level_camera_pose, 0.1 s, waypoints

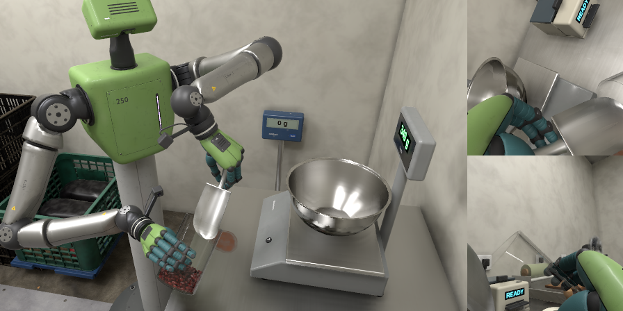R -103 652 605, 85 40 -34, 4 -70 -72, 96, tips 16 -16 121, 20 99 126, 3 92 126, -13 92 122, -28 103 103. L -24 527 733, 1 96 30, -82 -16 54, 9, tips 16 -32 124, 24 -60 125, 7 -54 125, -10 -43 56, -22 -42 51. Camera 775, 0 53 85, 100 0 0
R474663401585540466504430428096t500500500i500500500m500500500r500500500l500500500 L494632433501596530418484554009t500500500i500500500m500500500r500500500l500500500

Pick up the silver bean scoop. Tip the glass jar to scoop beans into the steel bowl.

R474663401585540465504430429082t496510502i500482503m501488499r500493499 L490640427501596529418484554000t501486496i499507498m499505497l501501501
